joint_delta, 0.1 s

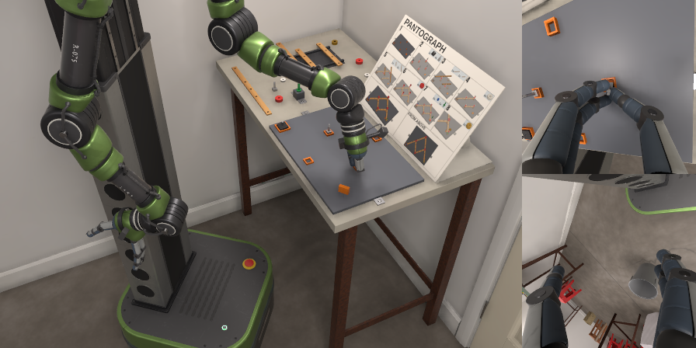R joints -14 -29 63 11 -105 14, -81 -238 718, -52 -11 -85, 85 -6 -52, 126, tips 0 -75 146, 12 74 147, -12 74 147. L joints -17 3 80 12 -61 123, 497 119 842, 6 35 -94, 41 -86 -30, 0, tips 0 7 146, 12 -8 147, -12 -2 146. Torso joints 779. Base. Camera 608 -1019 1869, -23 69 -69, 96 29 -4

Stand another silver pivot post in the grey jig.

R496500500503500502500 L534492507572502453500t500496498i500505497m500502499 B500500500
